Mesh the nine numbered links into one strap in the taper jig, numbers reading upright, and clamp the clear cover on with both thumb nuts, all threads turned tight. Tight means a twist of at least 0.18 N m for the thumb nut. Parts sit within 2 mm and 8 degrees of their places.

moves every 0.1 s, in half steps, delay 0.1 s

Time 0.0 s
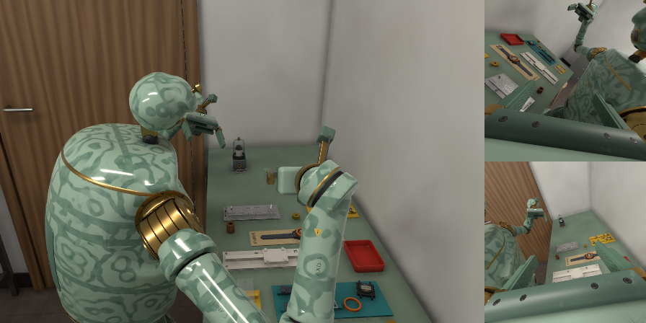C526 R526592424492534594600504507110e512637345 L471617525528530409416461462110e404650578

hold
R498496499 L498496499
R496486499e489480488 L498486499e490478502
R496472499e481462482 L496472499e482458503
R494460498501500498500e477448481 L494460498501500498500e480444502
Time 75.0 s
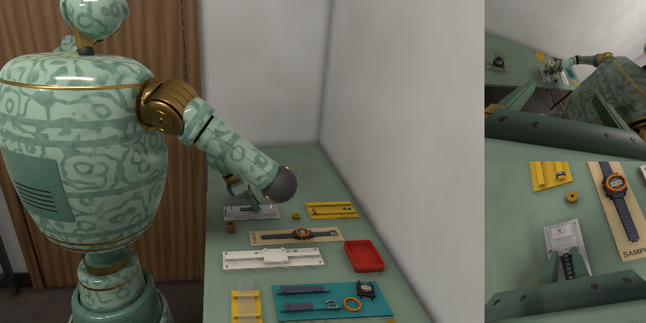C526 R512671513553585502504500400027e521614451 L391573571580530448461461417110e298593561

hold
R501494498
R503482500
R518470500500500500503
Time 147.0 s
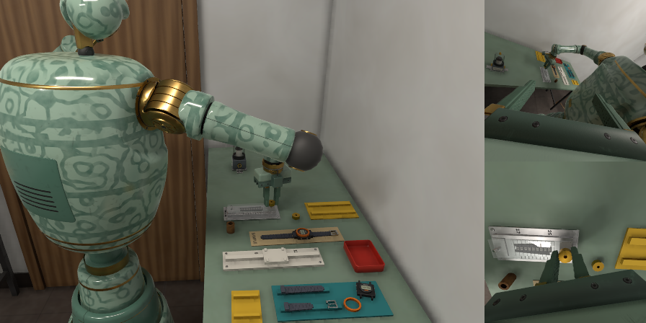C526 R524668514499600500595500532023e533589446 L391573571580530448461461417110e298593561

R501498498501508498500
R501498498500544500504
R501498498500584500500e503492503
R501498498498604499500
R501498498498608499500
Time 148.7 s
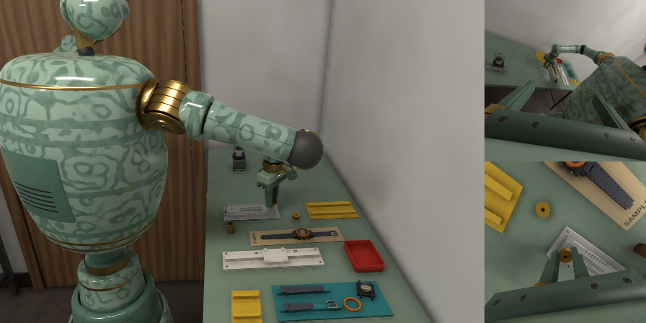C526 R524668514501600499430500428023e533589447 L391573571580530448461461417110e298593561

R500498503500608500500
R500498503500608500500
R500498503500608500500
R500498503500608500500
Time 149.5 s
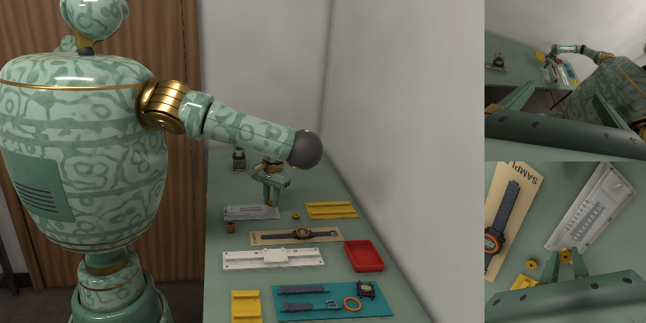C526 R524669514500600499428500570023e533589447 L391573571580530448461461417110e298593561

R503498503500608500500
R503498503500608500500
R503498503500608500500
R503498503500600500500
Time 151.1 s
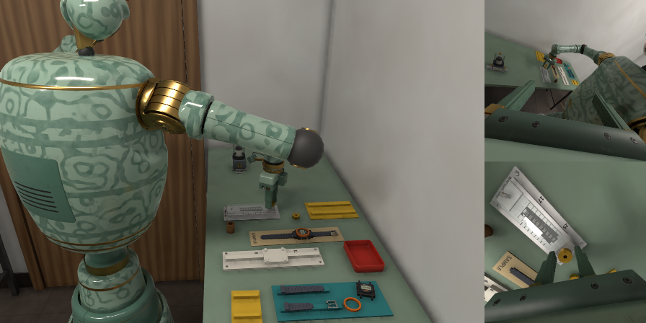C526 R524669514499600500546500589035e533588447 L391573571580530448461461417110e298593561

R500498500501496498500
R500498500501464498500
R500498500500424500500
R498500499500400500500
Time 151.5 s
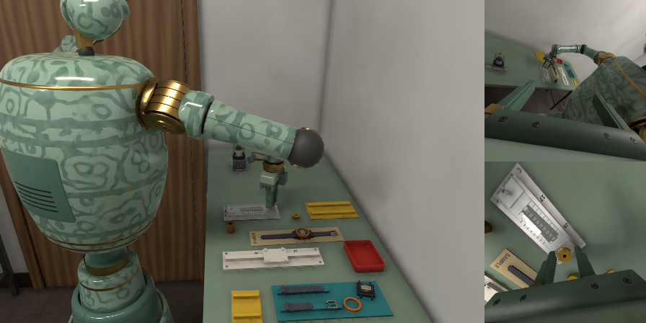C526 R524668514500600501536499593035e533588447 L391573571580530448461461417110e298593561

R498500499500394500500
R500500500501392498500
R500498500501392498500
R501498498500392500500
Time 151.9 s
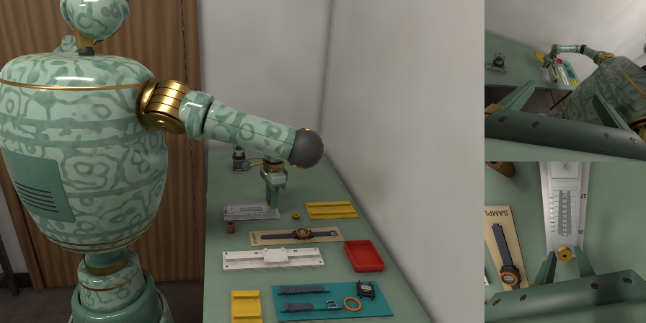C526 R524668514499600500463500593035e533588447 L391573571580530448461461417110e298593561

R501500498500392500500
R500500500500392500500
R498500499500392500500
R498498499500392500500
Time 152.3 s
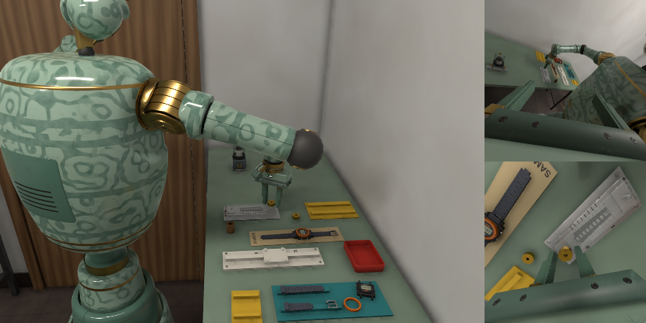C526 R524668514500600499408500539035e533589447 L391573571580530448461461417110e298593561

R500500500501392498500
R500500500503394500500
R500500500502394501500
R500498500500392500500
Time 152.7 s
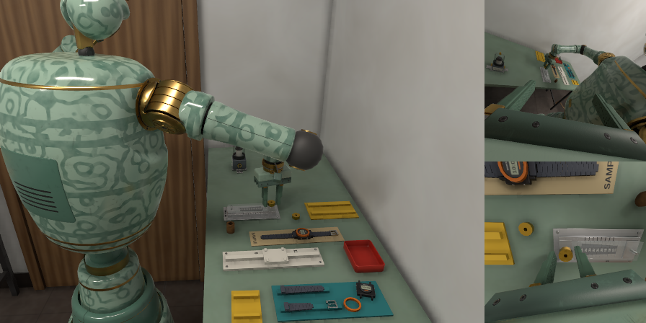C526 R524668514500600500407500463035e533589447 L391573571580530448461461417110e298593561

R500498500501392498500
R500500500501392498500
R500500497500394500500
R498500499500392500500e502494501
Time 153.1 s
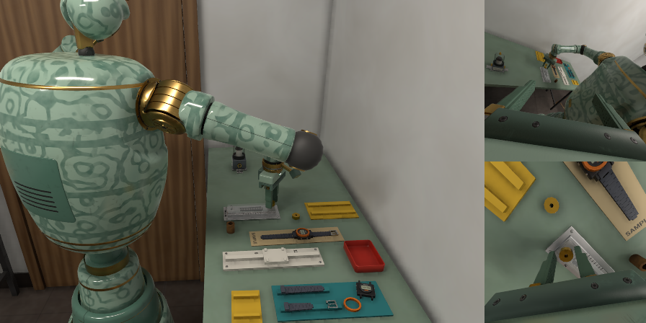C526 R524668514501600500461500408035e533589447 L391573571580530448461461417110e298593561

R500498500500392500500
R500498500501392498500
R500500500503392500500
R500500500502392501500
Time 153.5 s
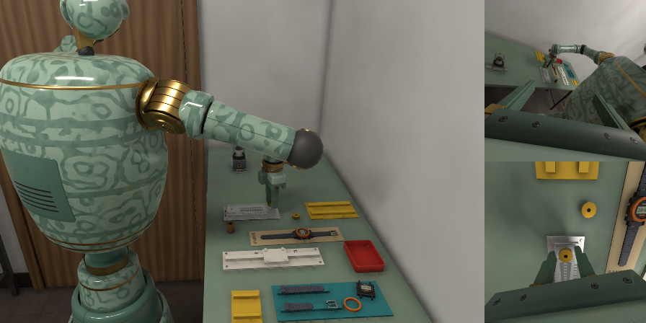C526 R524668514501600500538500407035e533589447 L391573571580530448461461417110e298593561

R500498500500392500500
R498498499500392500500
R498500499501394498500
R500500500501394498500
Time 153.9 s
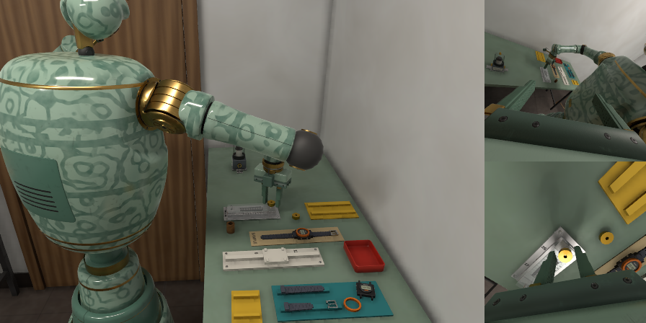C526 R524668514500600500592500461035e533589446 L391573571580530448461461417110e298593561

R500498500500396500500
R500498500500428500500
R500500500502468501500
hold
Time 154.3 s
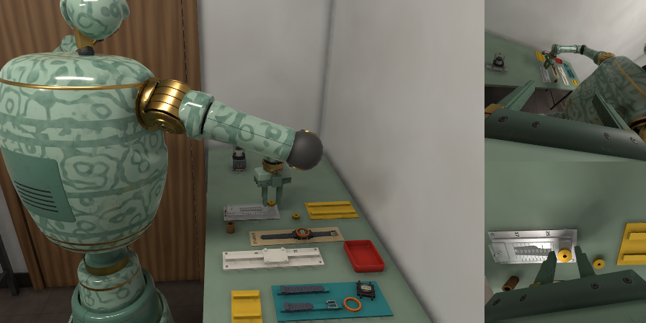C526 R524668514500600500596500528035e533589446 L391573571580530448461461417110e298593561

R500500497500500500479
hold
hold
hold
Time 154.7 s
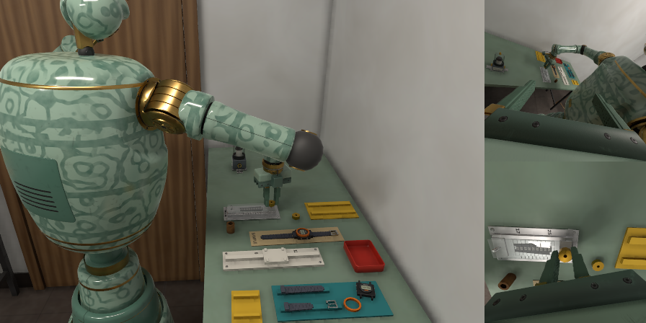C526 R524668514500600501595500531023e533589446 L391573571580530448461461417110e298593561

R502498501500504500500
R502498501500538500500
R502498501500580500500
R502498501500606500500
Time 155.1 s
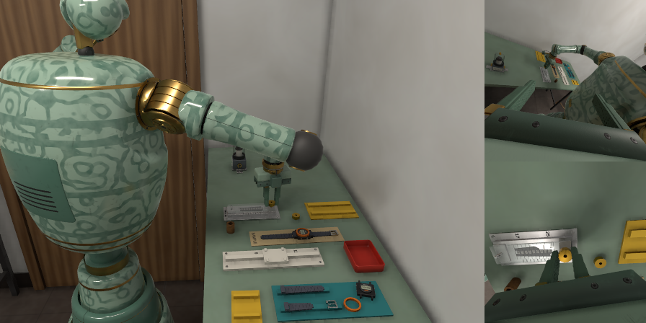C526 R524668514500600501599500514023e533589446 L391573571580530448461461417110e298593561

R502498501499614502500
R500498500499616502500
R500498500499614502500
R500498500499614502500
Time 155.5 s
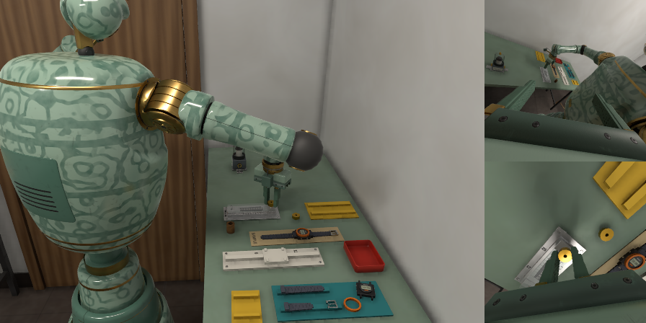C526 R524668514500600501578500437023e533589446 L391573571580530448461461417110e298593561

R500498500499614502500
R500498500497614500500
R500498500497614500500
R500498500500614500500e503494505
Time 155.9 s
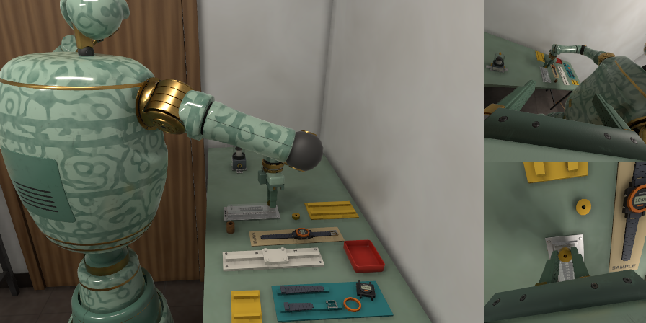C526 R524668514500600500506500400023e533589446 L391573571580530448461461417110e298593561

R500498500500612500500
R500498500499612502500
R500498500499614502500
R502498501497614500500
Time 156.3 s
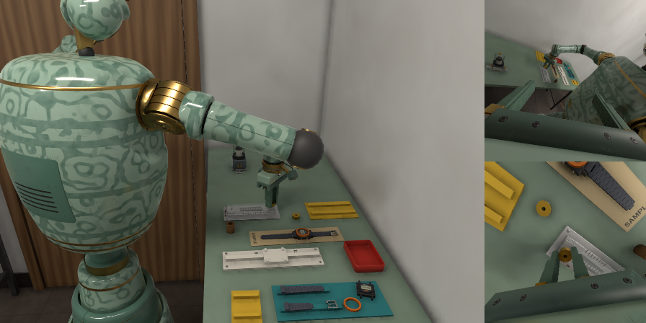C526 R524668514500600500431500427023e533588447 L391573571580530448461461417110e298593561

R502498501497614500500
R502498501499614502500
R500500500500486500500
hold
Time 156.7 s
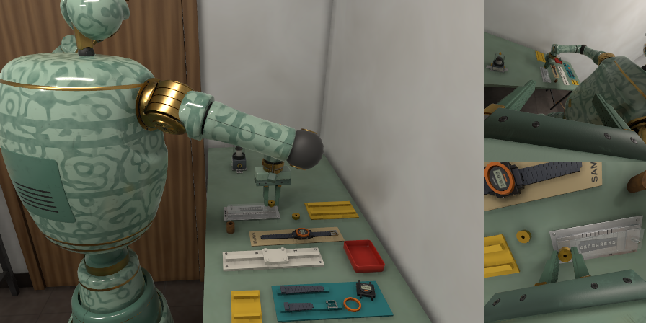C526 R524668514500600499400499491024e533589447 L391573571580530448461461417110e298593561

hold
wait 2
R501500498500504500500
R501500498500508500500
R501500498500508500500
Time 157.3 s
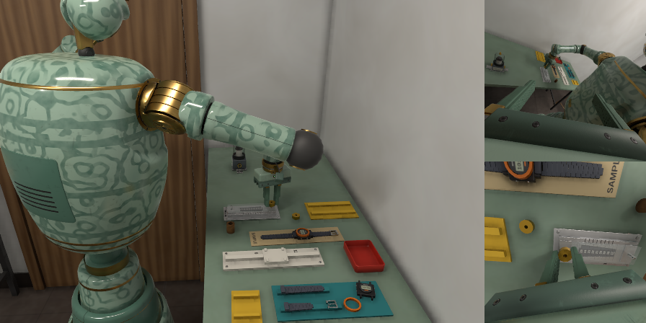C526 R524668514500600499406500466023e533589447 L391573571580530448461461417110e298593561

hold
hold
R500500500500504500521
hold
